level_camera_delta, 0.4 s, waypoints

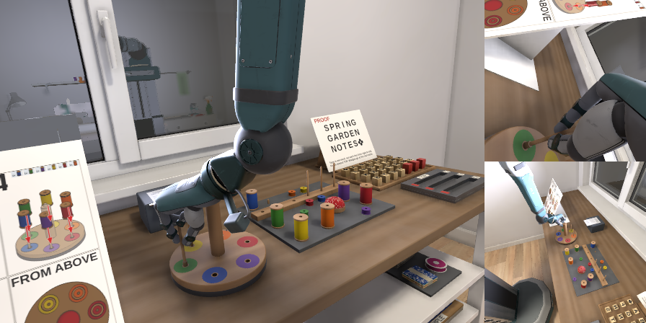R -128 245 442, -18 92 34, -95 -25 19, 0, tips 15 37 124, 16 55 126, 6 43 72. Base. Camera 323, -2 26 97, 100 9 0

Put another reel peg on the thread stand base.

R500518499500500500505t500494500i499507500m500500501 B500500500
